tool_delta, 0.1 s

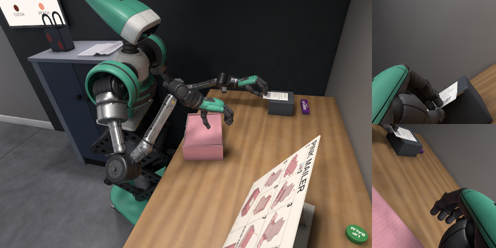R 72 503 724, 16 99 4, 96 -17 24, 57, tips 15 11 124, 21 83 125, 4 82 125, -12 83 121, -27 86 109. L 337 565 1033, 70 67 -24, -63 74 22, 2, tips 15 -36 125, 20 -52 125, 3 -54 126, -13 -50 122, -28 -50 109. Base. Camera 649, -5 57 82, 100 9 0

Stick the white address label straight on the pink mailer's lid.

R500501500500500500501t500500500i500500500m500500500r500500500 L500493493500500500498t501490497i500502499m501505498r500502500l500500500 B500500500
